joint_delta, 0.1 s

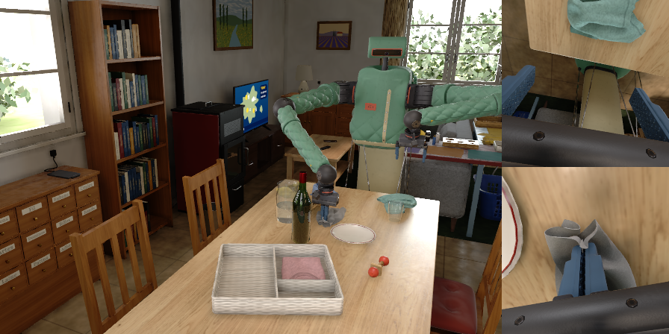R joints 88 21 -116 73 97 -64 51, 909 -72 29, -1 0 -100, 1 -100 0, 3. L joints 105 57 -112 129 107 -84 68, 531 231 252, -31 0 -95, 1 -100 0, 110. Torso joints 711. Base. Camera 2613 394 811, -86 -42 -30, -44 90 0

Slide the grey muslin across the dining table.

R496492500480504501489502 L501500501500501499500500 T498 B500500500
